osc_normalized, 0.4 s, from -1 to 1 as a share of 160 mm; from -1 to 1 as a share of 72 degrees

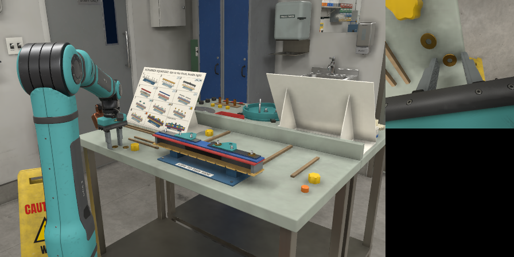R 548 258 12, 0 0 -100, -97 26 0, 41. Base. Camera -461 -635 477, 85 44 -30, 46 -89 -3

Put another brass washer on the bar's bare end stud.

[-0.004, 0.001, -0.002, 0.000, 0.000, 0.000, 0.99, 0.000, 0.000, 0.000]
